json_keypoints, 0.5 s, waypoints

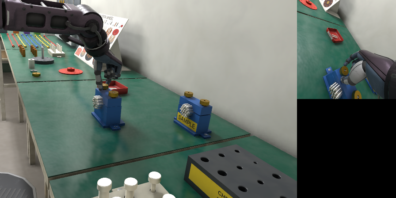R 535 -208 97, 0 0 -100, 57 82 0, 17, tips 7 19 104, 18 60 105, 5 37 59, -8 34 53, -18 34 47. Base. Camera 576 -932 312, 12 94 -32, 99 -9 11
{"arm": {"points": [535.1, -207.2, 216.9, 524.3, -222.7, 96.9, 545.4, -192.5, 96.8], "thumb": [6.8, 19.4, 104.1], "index": [17.6, 60.3, 104.7], "middle": [5.4, 37.3, 58.7], "ring": [-8.0, 33.8, 52.5], "little": [-18.3, 34.0, 46.9]}, "base": [0.0, 0.0, 0.000]}

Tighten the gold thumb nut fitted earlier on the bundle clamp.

{"arm": {"points": [535.1, -207.2, 216.8, 529.2, -215.7, 96.9, 540.6, -199.4, 96.8], "thumb": [12.6, 26.2, 104.8], "index": [12.9, 54.9, 105.7], "middle": [5.4, 36.3, 62.6], "ring": [-8.0, 33.7, 54.9], "little": [-17.8, 33.5, 48.8]}, "base": [-0.1, 0.0, 0.000]}
